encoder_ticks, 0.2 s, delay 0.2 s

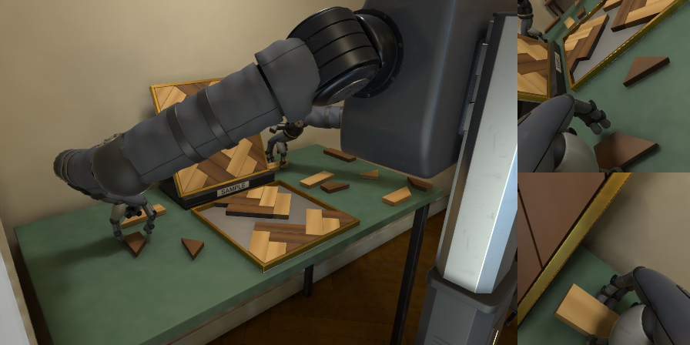R joints 38 32 -46 71 25 -54 39, 650 -273 823, 0 0 -100, 99 -11 0, 39, tips 15 20 125, 24 74 126, 7 74 125, -10 40 61, -21 39 55. L joints 49 45 -59 54 105 -77 -100, 536 337 838, 0 0 -100, 8 100 0, 51, tips 15 -14 125, 24 -80 125, 7 -80 125, -10 -40 66, -22 -39 59. Torso joints 780. Base. Camera -254 657 1339, 67 -63 -39, -68 -73 1
2478,2412,1528,2861,2330,1434,2488,39,15,20,125,24,74,126,7,74,125,-10,40,61,-21,39,55,2608,2558,1375,2663,3246,1170,910,51,15,-14,125,24,-80,125,7,-80,125,-10,-40,66,-22,-39,59,780,0,0,2048

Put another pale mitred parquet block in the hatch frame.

2449,2473,1539,3023,2317,1328,2576,25,16,34,122,23,66,124,6,68,124,-10,41,58,-21,40,52,2607,2560,1375,2666,3246,1171,911,51,15,-14,125,24,-79,125,7,-80,125,-10,-40,66,-21,-39,60,780,0,0,2048
